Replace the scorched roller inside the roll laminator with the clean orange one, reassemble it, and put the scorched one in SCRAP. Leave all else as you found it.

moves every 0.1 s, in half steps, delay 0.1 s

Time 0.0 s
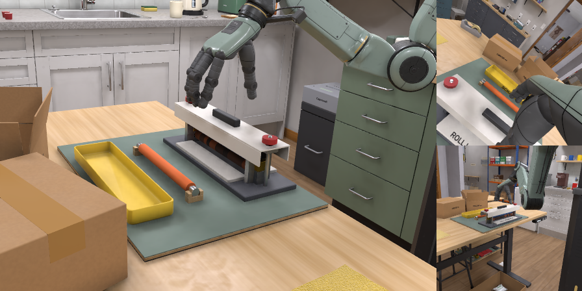C521 R507564492500600500421500439115t519487648i527625649m505626650r484626645e605544502

hold
R500494500
R500480500e500482500
R500464500e500464500
R500454500e498456500
R502452500e498458500
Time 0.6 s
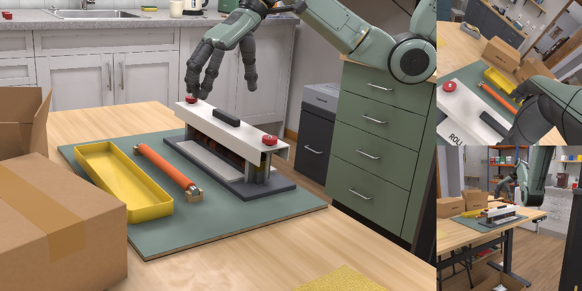C521 R507557492500600500421500439115t519487648i527625649m505626650r484626645e604538502

R500456500e498460500
R500466500e502462500
R500484500e506472499
hold
hold
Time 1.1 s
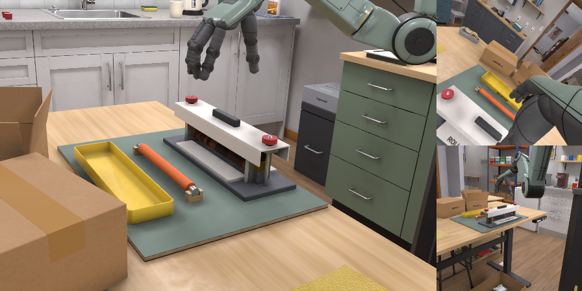C521 R507549492500600500421500439115t519487648i527625649m505626650r484626645e605529502

hold
hold
hold
B495500502
B486500505
B474500509
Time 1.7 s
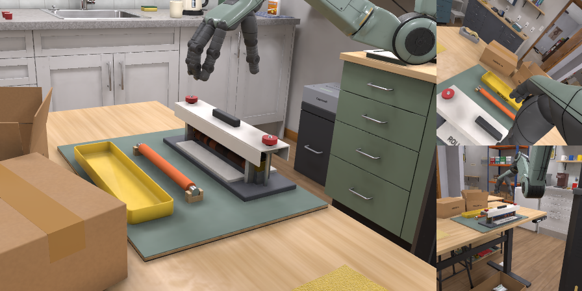C521 R508550492500600500421500439115t519487648i527625649m505626650r484626645e607530504

B464500513
B456499516
B449499519
B445499518
B445499518
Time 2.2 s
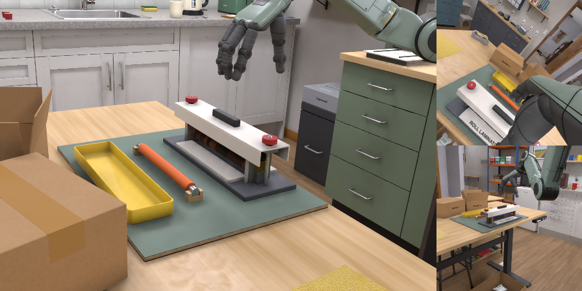C521 R528549498500600500424500435115t519487648i527625649m505626650r484626645e627530517

B447499519
B451499517
B457499515
B465500512
B476500508
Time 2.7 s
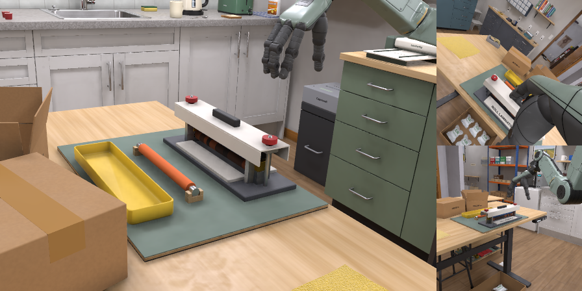C521 R552549508500600500429500429115t519487648i527625649m505626650r484626645e647530531

B487500505
B496500500
B501500494
B501500486
B500500479
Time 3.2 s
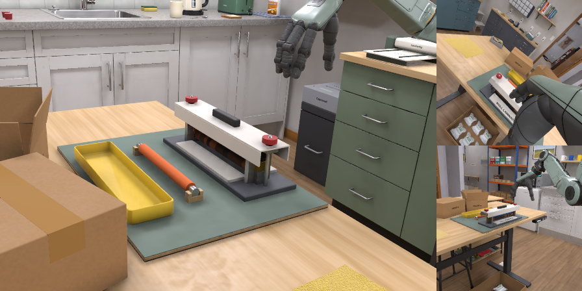C521 R553550511500600500428500430115t519487648i527625649m505626650r484626645e649530534

B500500473
R501498504 B500500467
B500500461
B500500456
B500500451
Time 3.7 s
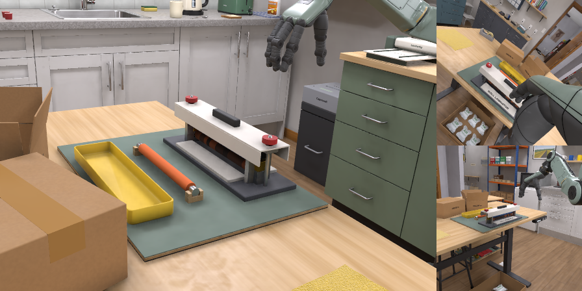C521 R550549531500600500420500441115t519487648i527625649m505626650r484626645e647530541

B500500446
R502498502 B500500442
B500500440
B500500437
R500500500 B500500435
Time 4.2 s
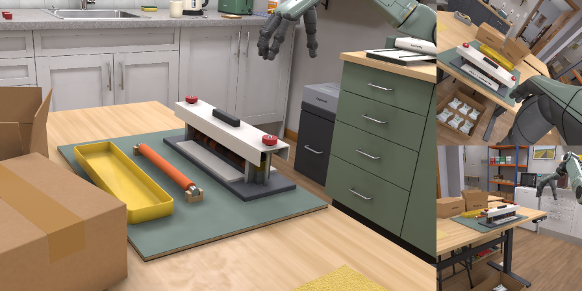C521 R550549562500600500409500458115t519487648i527625649m505626650r484626645e647530552

B500500433
B500500433
B500500433
B500500434
B500500435
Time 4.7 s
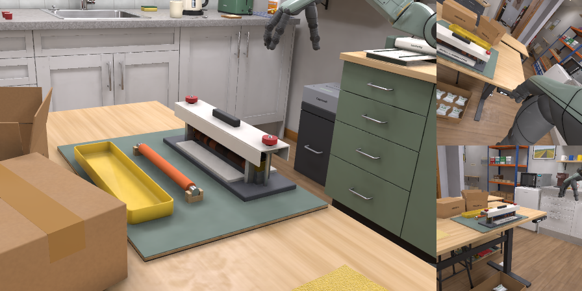C521 R558549599500600500402500483115t519487648i527625649m505626650r484626645e650530565

B500500438
B500500441
B500500444
B500500448
B500500453
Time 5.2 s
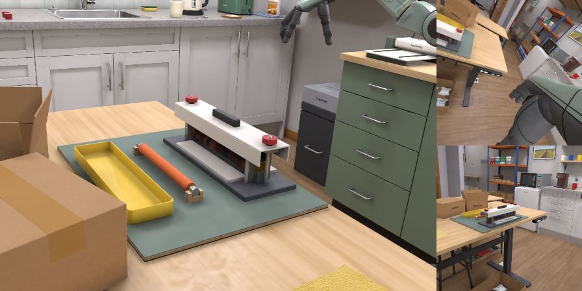C521 R574549630500600500400500506115t519487648i527625649m505626650r484626645e656530575

B500500458
B500500463
R498500498 B500500469
B500500476
B500500483
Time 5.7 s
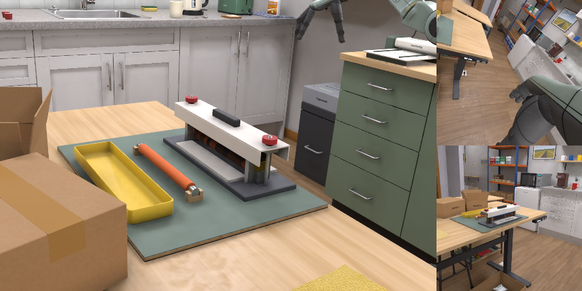C521 R587549647500600500402500520115t519487648i527625649m505626650r484626645e660530581

R498500498 B500500489
hold
B505500504
B515500513
B525500522
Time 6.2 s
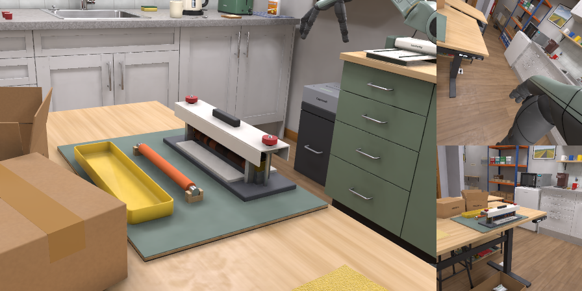C521 R588549649500600500402500522115t519487648i527625649m505626650r484626645e657530581

B534501529
B542501536
B549502540
R498500498 B553502545
B556502547
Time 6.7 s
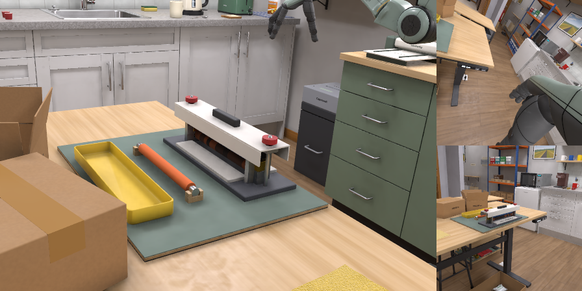C521 R549549636500600500400500507115t519487648i527625649m505626650r484626645e629530579

B558502547
B558503548
B555503547
R500498498 B551502541
B545502535
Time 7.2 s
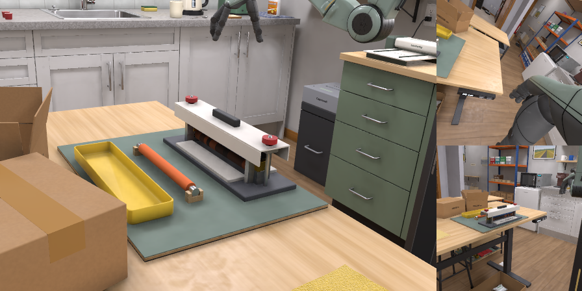C521 R504550612500600500401500489115t519487648i527625649m505626650r484626645e593530570

B538501532
B530501524
B520501516
R505498503 B510500508
hold
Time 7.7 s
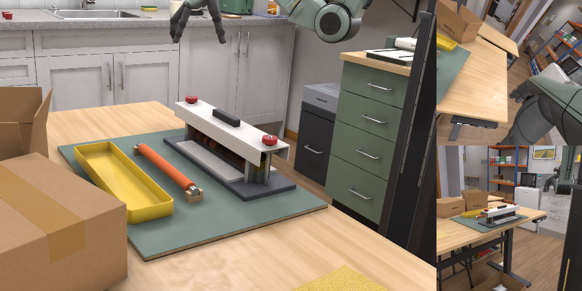C521 R485550598501600500402501481115t519487648i527625649m505626650r484626645e578530565

hold
hold
hold
hold
hold
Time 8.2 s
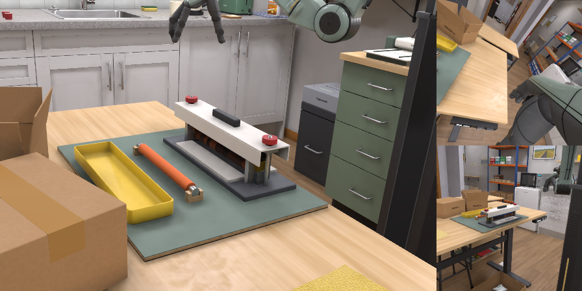C521 R486549598500600500402500481115t519487648i527625649m505626650r484626645e578530565

hold
hold
hold
Ri501500500m501500500r500488501
Ri502500500m502500500r500451492
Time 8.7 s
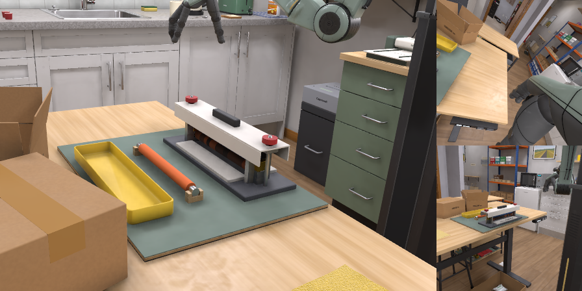C521 R486549598500600500402500481115t519487648i527625649m505626650r484626645e578530565

Ri503500500m502500500r501430465
Rm502500500r503441438
Rr502473445
hold
hold
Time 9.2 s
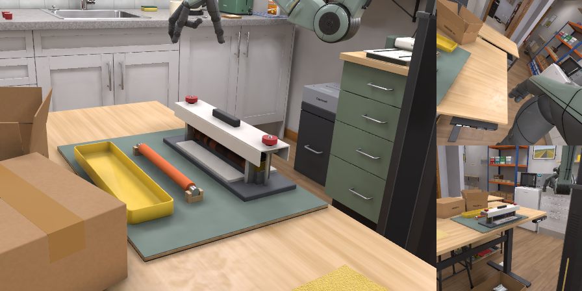C521 R486549598500600500402500481115t519487647i530625649m508626650r486548584e578530565

R501500496i500499500r500500498
R504498478500498500500t500504501i500494501m500496500
R507498454500496502500t500507501i500491501m500493500
R511498427499494504500t500510501i500489500m500490500
R514496407497490505500t500510500i500489500m500489500
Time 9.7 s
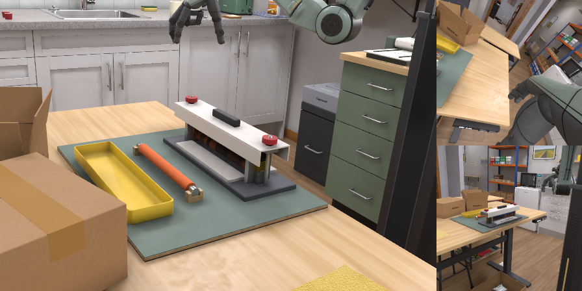C521 R487549589499600500402499479103t520494649i530615650m508619650r487549580e581531560

R516496397496486507500t500510500i500490500m500489500
R517498395495484507500t500510500i500490500m500489500
R517500395495482507500t500511500i500490500m500490500
R517498395494480509500t500511500i501489500m500489500
R519498396494478511500t500511500i501489500m500489500
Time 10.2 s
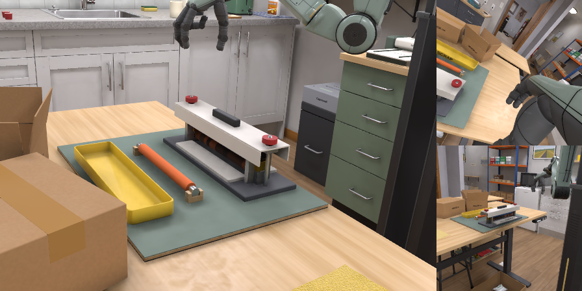C521 R491548563492600497407492465073t520509649i530600650m508603650r487549580e593535550

R519500396494478511500t500510500i500489500m500489500
R517500395494478509500t500510500i500493500m500489500
R516500397494480509500t500509500i500495500m500494500
R516502397492482509500t500508500i500496500m500495500
R516504397492482509500t500503500m500496500
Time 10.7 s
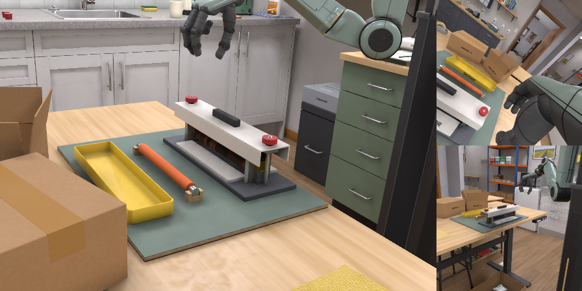C521 R496548533484598490416482448044t520524649i531587650m508588650r487549580e604536545

R516506399495486507500t500499500i500499500m500499500
R515508405497490505500t500507499i500495499m500496499r500500498
R510512429497492504500t500501500i500499500m500499500r500499500
R505512454t500504500i500498500m500498500r500499500
R502508480498498502500t500498500i500502500m500501500r500500501
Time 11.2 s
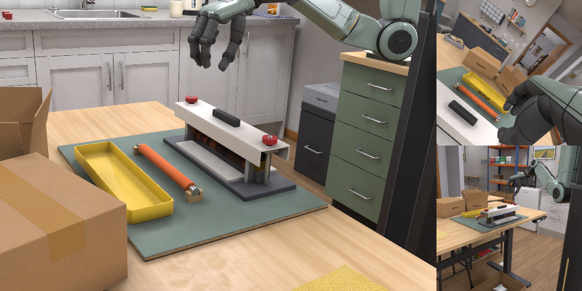C521 R499550508481597486424476440035t520529649i531583650m508584650r487548579e609536545

hold
R500500500
hold
R498502500500502500500
R493504507498512498500
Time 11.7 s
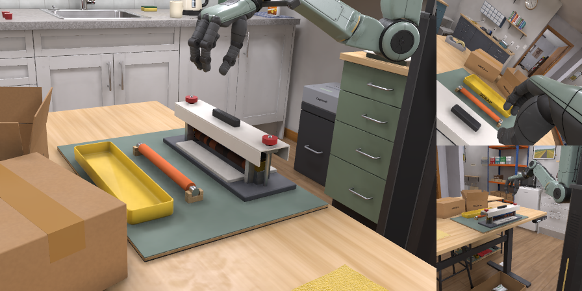C521 R499551507480597485424475440037t520528648i531584650m508584649r487548580e610536545

R489508514499526496500
R486510518499540494500
R486510518497552493500
R487510516498558491500
R487508514500558492500
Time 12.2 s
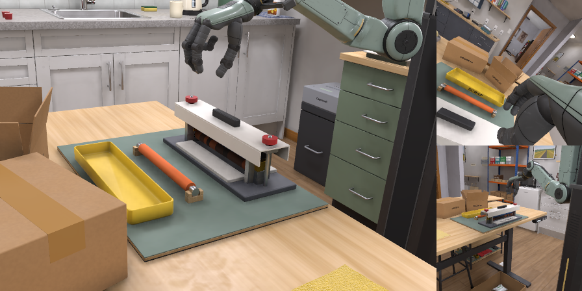C521 R496554512482598490405480476037t520528648i531584650m508584649r487548580e612536546

R485508511500558492500
R485510511498560491500
R487510514498562491500
R489510514500562490500
R487508512500560490500
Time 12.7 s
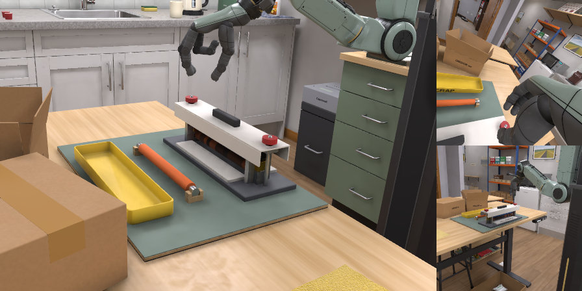C521 R493556516487599496405488527037t520528648i531584650m508584649r487548580e603536543

R485510511498560489500
R487512512498560489500
R487512514500560490500
R487516516500560490500
R487518514498556489500
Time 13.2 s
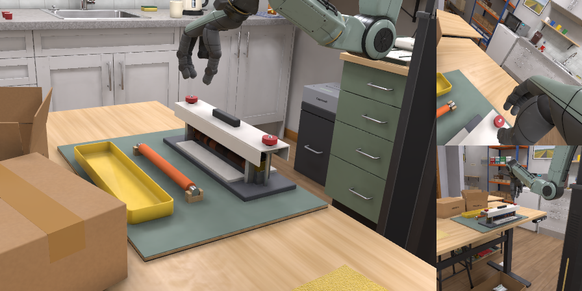C521 R489560520495600500439497580037t520528648i531584650m508584649r487548580e586533535

R490518510498542491500
R492516509499528494500
R497510505501516496500
hold
hold
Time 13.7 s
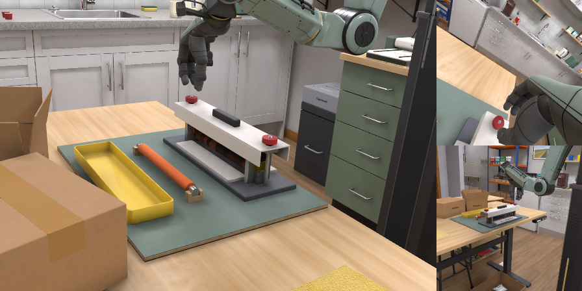C521 R488563522500600500461500592037t520528648i531584650m508584649r487548580e578531531

R496494501500502500500i500501500
R493490503500506500500
R493498503500506500500
R498510502500504500500
R500510500500504500500
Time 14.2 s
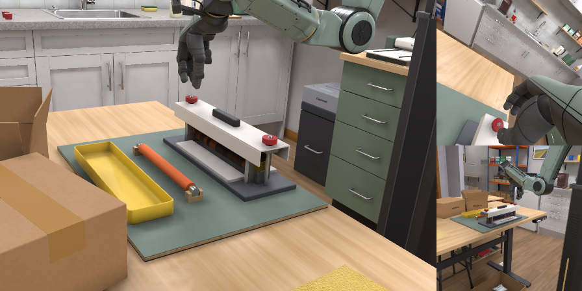C521 R487563522500600500464500593038t520528648i531585650m508584649r487548580e576530530

hold
hold
R500514498i500499500
R498528498t500503500m500499500r500500499
R500530500t500500501r500501500
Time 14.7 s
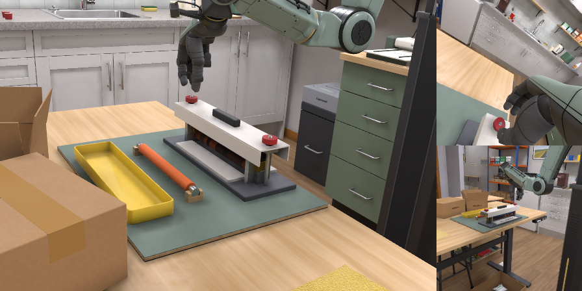C521 R487566522500600500465500594037t520528648i531584650m508584649r487548580e577530531

R500526500t500503500r500500499
R500522500t500509498i499496499m500496499r500500498
R500520500t500503500i500498501m500498501r500500501
Rt500503501i500497501m500496501r500500501
Rt500496501i500497501m500496501
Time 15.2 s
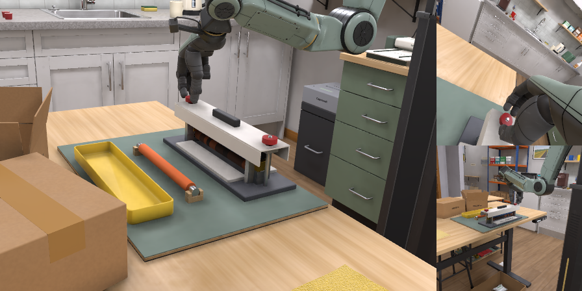C521 R487572522500600500465500594029t520534648i530582650m508581650r487549579e578531531

R500500500t500499500m500498500
Rt500508498i500495499m500496499r500500499
Rt501517496i499492498m500493497r500500496
Rt502520494i499491497m500491496
Rt501517495r500500496
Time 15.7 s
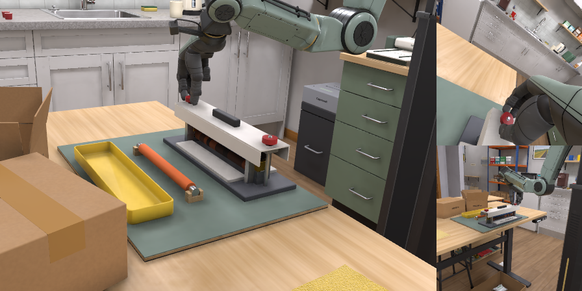C521 R487573522500600500465500594020t520537648i530576650m508577649r487549576e578531531

Rt501517495i499493498m500491497r500500497
Rr500500497
Rr500501497
R500498502r500501497
hold
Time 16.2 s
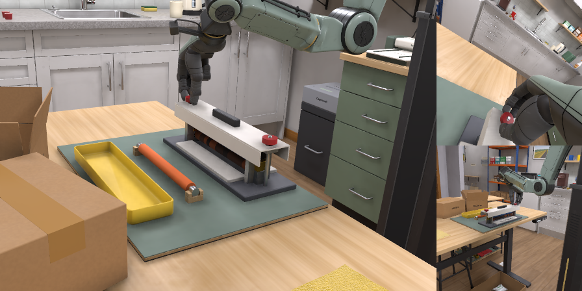C521 R487573522500600500465500594020t520537648i530575649m508577650r487549572e578531531

R500498502t501516495m499492497r500501497
hold
Rt501515496i499495498m500493497r500501498
Rr500501498
R500498502500482500500t501514496
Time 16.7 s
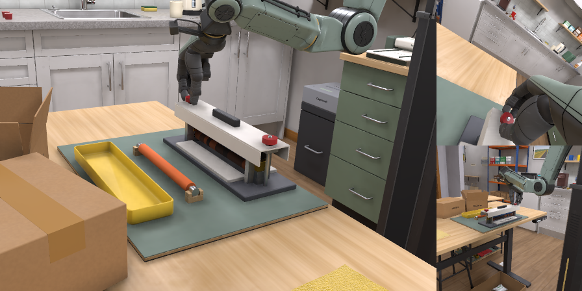C521 R487573522500600500465500594020t520537648i530575649m508577650r486551568e578531531

R500498502500448500500
R500498502500426502500t500516496
R500498502500420502500t499517495i500494499
R500498502500424502500t499518495m499493498
R500498502500428502500
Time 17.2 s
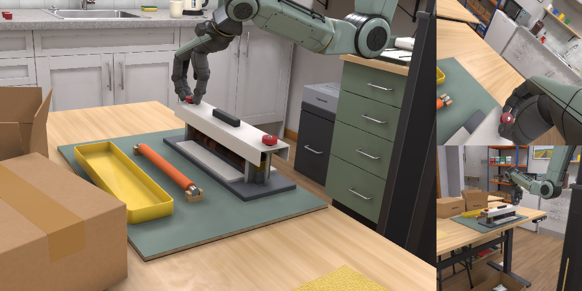C521 R487573522501600500421501561020t521537648i530575649m508576649r486551567e592535539

R498498502500432502500t498516495
R498500502500436502500t498514496i499496499m500495498
R498500502500438502500t497511497i499497499m501496498
R498498502500438502500t497509498i500499500m501498499
R498500502500440502500t497508498
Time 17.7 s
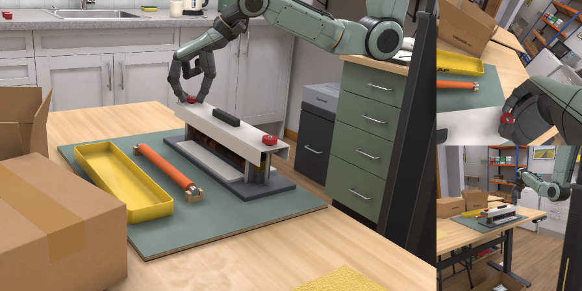C521 R487572522500600500400500498021t521536649i530575650m508577650r486551567e599535543

R498500502500440500500t497508498
R498500500498440500500t497507498i500499499m500498499
R496500499498440500500
R498500500500436500500
R498500500500432500500t498509498m500497499r500500501
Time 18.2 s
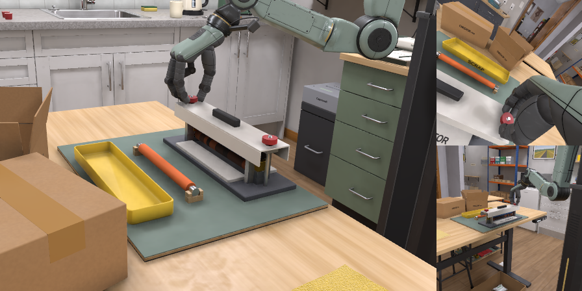C521 R487573522500600501414500449021t520536649i531575649m508577649r486551567e593535544

R496500499498428500500t499514496i499496499m500494498
R496500499498424500500t500516495i499495499m499493497
R496500499498422500500
R496498499498420500500r500500499
R496498497500420500500m500494498
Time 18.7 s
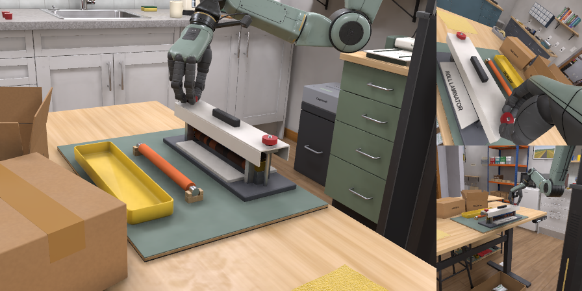C521 R487573523500600500468500405020t521537648i531575649m508576649r486551568e574530547

R496500497500420500500t498516495
R496498497500424498500t499512497i499496499m500495499
R497498495498452498500t499504499i500499500m500498500
R497498495498490498500t500499500i500501500m500500499
R499498496500534500500m500501500
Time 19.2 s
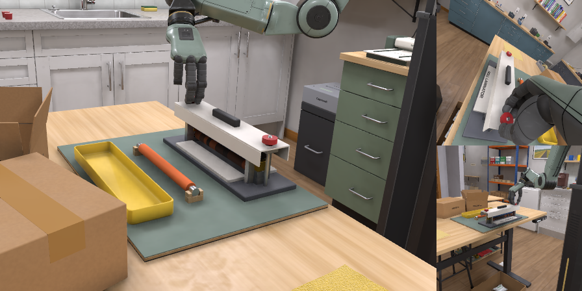C521 R487572523500600500525500403021t521536649i531576649m508577650r486551567e559524547

R500500498500566500500t499500500i500501500m500501500
R502500498500580500500t499500500i500501500m500502500
R500500498500582502500t500498500i500503500m500504500
R500500498500582502500t500495500i500506500m500506500r500499504
R500500498500580500500t500494499r500499506
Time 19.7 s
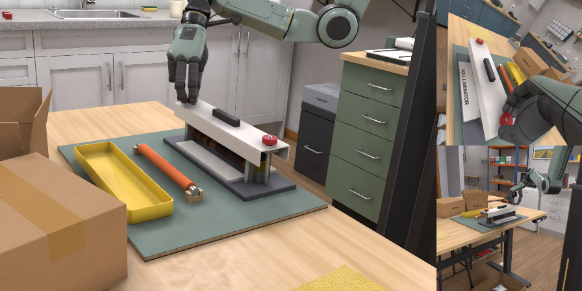C521 R486572522500600500454500411030t520531649i531580649m508581649r487551568e580532546

R500500498500574502500i500504500r500499506
R502500500500570502500t500499500r500499507
R502500500500568502500r500499506
R500500500502564502500r500499505
R500500498502562500500
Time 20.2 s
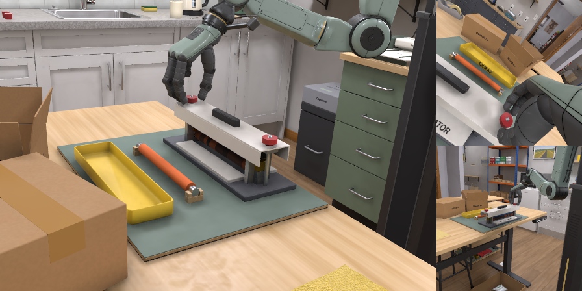C521 R486572522500600500411500454036t520528648i531584649m508584649r487549578e596535544

R500500498500560500500
R500502500500560500500
R500502500502558500500
R500500498502560500500
R498500498500560500500
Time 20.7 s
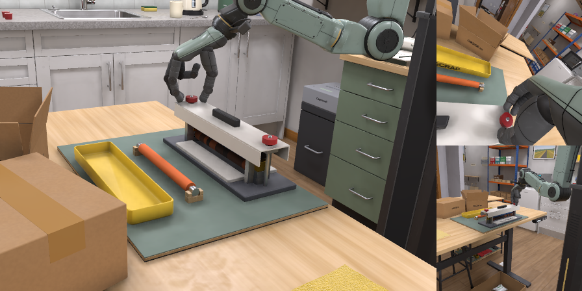C521 R487572522500600500401500511036t520528649i531584649m508584649r487549579e598535543

R498500500500562500500
R500500500500568500500
R500500498500572500500t500501500m500499500
R500500498500576498500t500505500i500497500m500496500
R498500500500580498500
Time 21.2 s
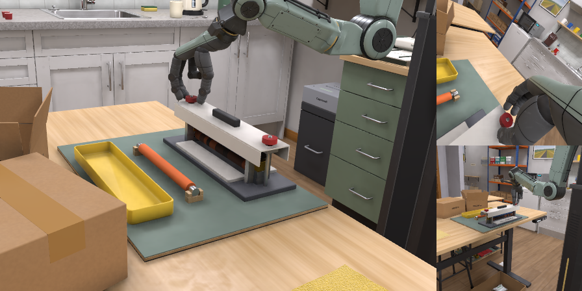C521 R487572522499600499427500569035t520529649i531584649m508583649r487549579e588534537

R498500500500582498500t500504500i500497500m500496500
R500500498500576498500t500504500i500497500m500496500
R500500498500546498500t500499500i500497500m500496500
R500500500501516496500i500497500
Rt500503499i500501500m500499499
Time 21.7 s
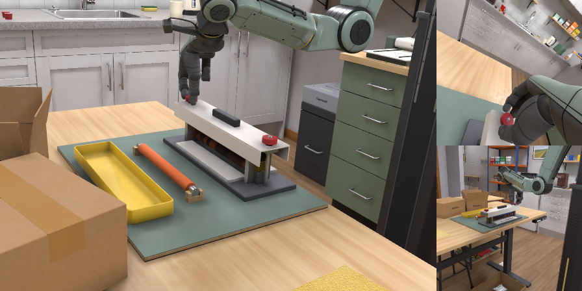C521 R486572522499600500479499598026t520533649i531578649m508577650r487549579e574529529

R502500500t501510498i499498500m500497499r500500498
Rt501517496i499495499m500494498r500500496
Rt501518495i499493498m500492497
R500500502500480500500t501517495i499494498m500491497r500500497
R500500502500448500500i499494498m500490496r500500497
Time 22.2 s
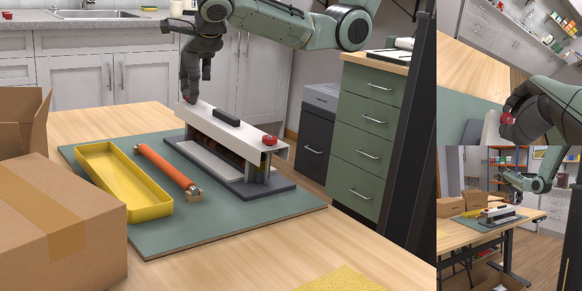C521 R487572522500600500477500597020t520537648i530576649m508577649r487549576e576530530

R500500502500424500500r500500497
R500500502498416502500r500501497
R500500502498420502500t500517495m499491497r500501497
R500500502500424502500
R500500500500428502500r500501497
